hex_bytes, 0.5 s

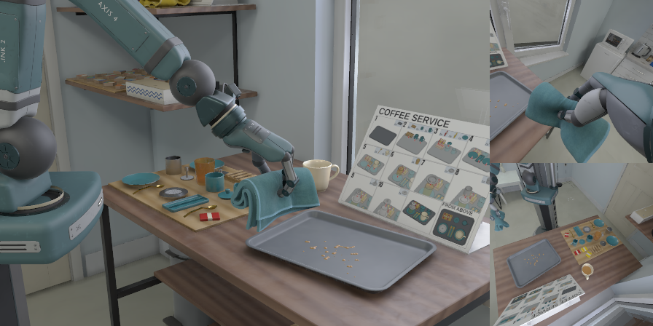R 55 329 931, 21 94 28, 82 -1 -57, 8, tips 20 29 125, 22 52 126, 5 53 124. Base. Camera 586, -1 29 96, 100 2 0

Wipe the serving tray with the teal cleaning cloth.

D72788A1292575F4CEFF5800800800800800800800800800800800800
